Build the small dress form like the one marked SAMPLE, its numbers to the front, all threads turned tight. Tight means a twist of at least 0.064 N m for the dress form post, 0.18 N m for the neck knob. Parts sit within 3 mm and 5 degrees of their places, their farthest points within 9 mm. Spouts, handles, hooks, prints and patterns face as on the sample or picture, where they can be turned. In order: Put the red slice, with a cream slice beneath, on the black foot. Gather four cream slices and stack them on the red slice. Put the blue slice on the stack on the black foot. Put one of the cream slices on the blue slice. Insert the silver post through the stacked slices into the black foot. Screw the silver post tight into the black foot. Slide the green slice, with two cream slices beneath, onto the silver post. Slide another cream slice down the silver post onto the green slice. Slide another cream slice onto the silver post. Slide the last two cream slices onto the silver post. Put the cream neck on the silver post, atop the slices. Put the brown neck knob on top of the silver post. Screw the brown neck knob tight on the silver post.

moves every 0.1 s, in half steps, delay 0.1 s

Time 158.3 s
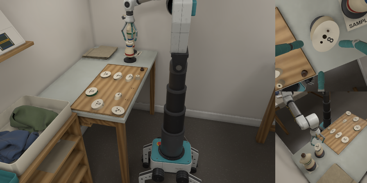C533 R483656703500600500595500533086t500451699i543525699m457525699e566558673

R544508377
R544514377
R544522377498502500500
R544528379e537508490
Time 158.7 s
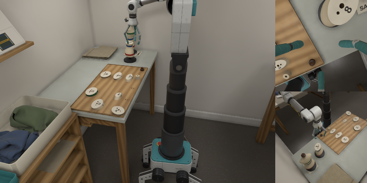C533 R489658683500600501595500531086t500451699i543525699m457525699e576558672

R542532381
R540534383
R535530397
R529524416
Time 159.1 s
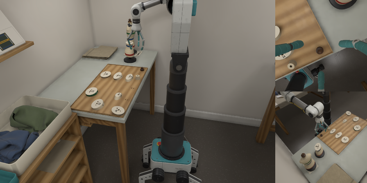C533 R496663664500600501595500530086t500451699i543525699m457525699e580559671

R519514447
R512506471
hold
hold
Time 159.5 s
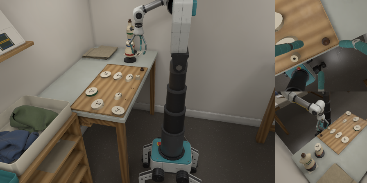C533 R499666656500600500595500530086t500451699i543525699m457525699e580559671

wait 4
R500498498
hold
R500498498
hold
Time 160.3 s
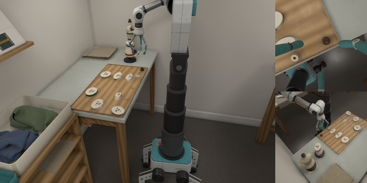C533 R499666656500600500595500530086t500451699i543525699m457525699e580559671

R502498498
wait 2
B497500500
B490500500
B479500500
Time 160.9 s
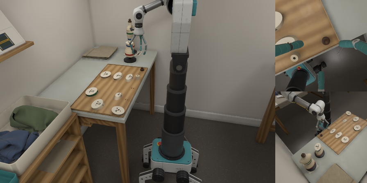C533 R500666656500600500595500530086t500451699i543525699m457525699e582559670

B468500500
B458500499
B450500499
B443500499
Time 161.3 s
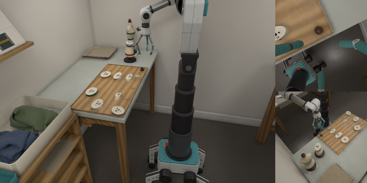C533 R518666653500600500595500530086t500451699i543525699m457525699e599559668

B438500499
B435500499
B434500499
B435500499
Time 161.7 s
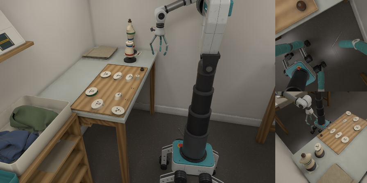C533 R546666649500600500596500529086t500451699i543525699m457525699e627559664

B438500499
B443500500
B449500500
B457500499
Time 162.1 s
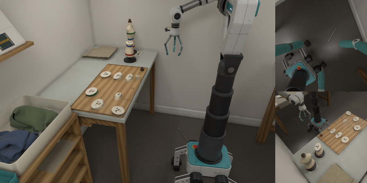C533 R572666645500600500596500529086t500451699i543525699m457525699e653559660

B466500499
B477500499
B488500500
hold
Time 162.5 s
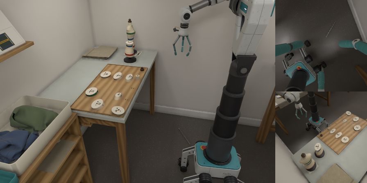C533 R583666644500600500596500529086t500451699i543525699m457525699e664559658

hold
hold
hold
hold
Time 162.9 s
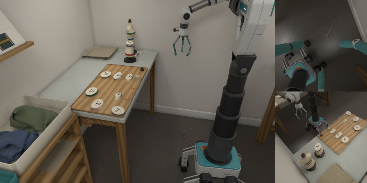C533 R583666644500600500596500529086t500451699i543525699m457525699e664559658

Rt500497501i502501501m498501501
Rt500486503i512507503m488507503
Rt500474503i526515503m474515503
Rt500464500i533519500m466519500
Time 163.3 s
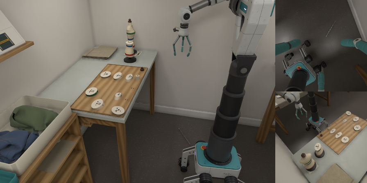C533 R582666644500600500596500529106t500440702i551530702m449530702e664559658

Rt500472498i527515497m473515497
Rt500482497i514508497m486508497
hold
hold
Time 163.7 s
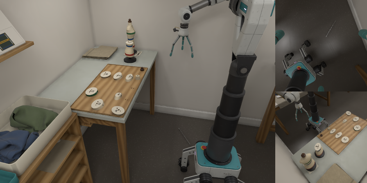C533 R582666644500600500596500529175t500404699i583548700m417548700e664559658

hold
R510524493t500506500i496498500m504498500
R515552489t500512500i491495500m509495500
R523580484t500512500i490494500m510495500
R525594480t500512500i491495500m509495500
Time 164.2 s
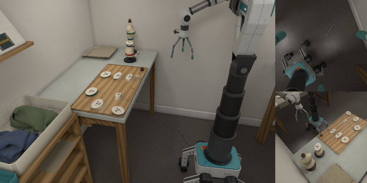C533 R584673643500600500596500529157t500416700i574543700m426543700e662559659

R531602480t500512500i491495500m509495500
R531604480t500512500i491495500m509495500
R531604478t500512500i491495500m509495500
R531604478t500512500i491495500m509495500
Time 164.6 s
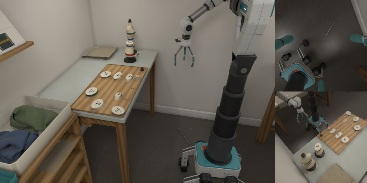C533 R589690640500600500596500529129t500432700i563536700m437537700e654560660

R531604478t500512500i491495500m509494500
R531604480t500512500i491495500m509494500
R531604478t500512500i490494500m509494500
R531604478t500512500i490494500m509495500e438546496
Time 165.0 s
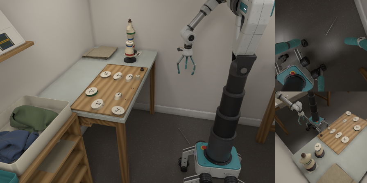C533 R593708637500600500596500529100t500448700i551529700m449529700e642564661

R531604478t500512494i490494500m510495500e439556492
R531606478t500512483i490494500m510495500e443564488
R531606478t500512473i490494492m510494494e441566484
R530606476t500511476i490494481m510494483
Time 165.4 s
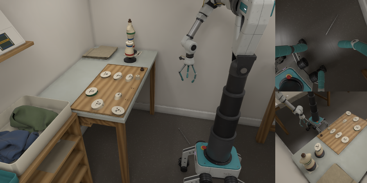C533 R598726634500600500596500529068t500466681i537521698m462522698e632574659

R530604476t500511486i490494471m510494473
R531602478t500510495i491495477m509495475
R527594480t500506499i491495487m509495485
R523580482t500505500i491495497m509495495
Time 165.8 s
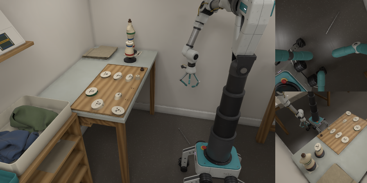C533 R603743631500600500596500529038t500478667i523513668m476514668e624586655

R517552487i495497499m505497499
R511526491i496498500m504497500
Rt500502499i498499499m502499499
Rt500506497i493496497m507496497
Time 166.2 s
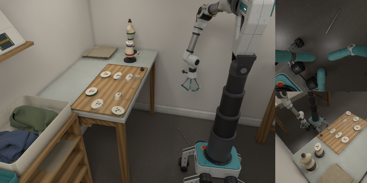C533 R604750630500600500596500529026t500482667i517510667m483510667e622592652

Rt500501500i499499500m501499500
Rt500498501
hold
Ri501501501
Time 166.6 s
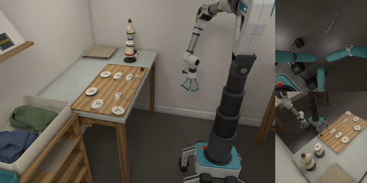C533 R604750630500600500596500529023t500482667i516509667m484509667e622592652

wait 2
B500497500
R504496496 B500487500
B500474500
B500461500
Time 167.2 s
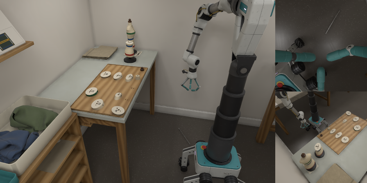C533 R605749632500600501596500529023t500482667i516509668m484509667e622592657

B500452500
B500448500
B501450500
B501455500
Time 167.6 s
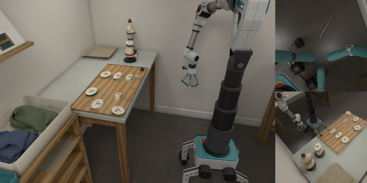C533 R609750654500600500596500529023t500482667i516509668m484509667e626592679

B500464500
R499490488502498500500 B500476500
R499490486 B500489500
hold
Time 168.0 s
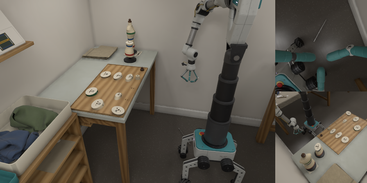C533 R610750670500600499595500530023t500482667i516509668m484509667e628592691

R501492486
hold
R508498493
hold
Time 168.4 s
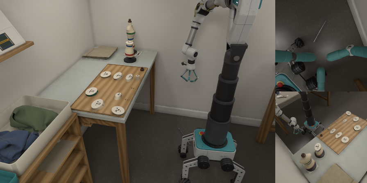C533 R610749667500600500595500530023t500482667i516509668m484509667e627592690

hold
hold
R502498500
hold
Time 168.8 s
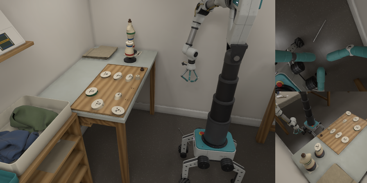C533 R610750668500600500595500530023t500482667i516509668m484509667e627592690

hold
hold
hold
R502500496
